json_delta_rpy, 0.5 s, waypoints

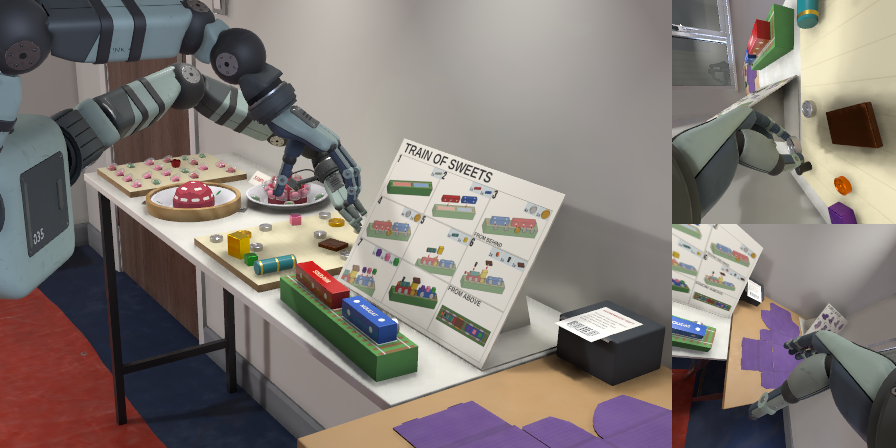R 550 -88 328, 0 0 -100, 100 0 0, 81, tips 13 -10 103, 18 89 104, 3 90 105, -11 90 102. L 544 519 69, 53 13 -83, -24 97 0, 13, tips 13 -22 105, 13 -58 105, 6 -37 57, -8 -35 51. Base. Camera 729 -1238 685, -12 94 -33, 99 13 1

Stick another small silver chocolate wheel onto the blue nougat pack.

{"right": {"position": {"x": 0.1, "y": -0.1, "z": 0.1}}, "left": {"position": {"x": -28.0, "y": -104.6, "z": 41.8}, "rotation": {"roll": -4.2, "pitch": 20.0, "yaw": 4.9}, "grip": 0.00, "thumb": {"thumb_x": 0.5, "thumb_y": -7.6, "thumb_z": -2.0}, "index": {"index_x": 1.1, "index_y": 7.5, "index_z": -1.4}, "middle": {"middle_x": 0.0, "middle_y": -0.5, "middle_z": -2.4}, "ring": {"ring_x": 0.0, "ring_y": -1.2, "ring_z": -2.5}}, "base": {"forward": -0.1, "left": 0.0, "turn_left": 0.0}}
